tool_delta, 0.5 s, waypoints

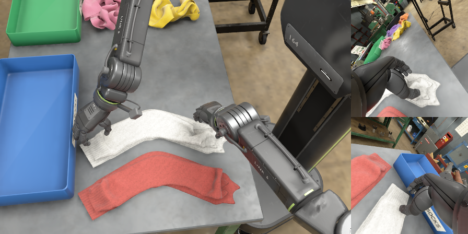R -179 746 398, 0 100 0, -86 0 -51, 40, tips 13 13 104, 17 66 105, 4 66 106, -10 66 102, -23 68 92. L 122 746 434, 0 100 0, 38 0 -93, 45, tips 13 -11 105, 17 -68 105, 3 -68 105, -10 -68 102, -23 -70 92. Base. Camera 1626, 3 85 53, 100 -3 0

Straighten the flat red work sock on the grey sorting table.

R428410435501501483501t500499500l500500500 L508511453500500457501t500500500i500500500m500500500r500500500l500500500
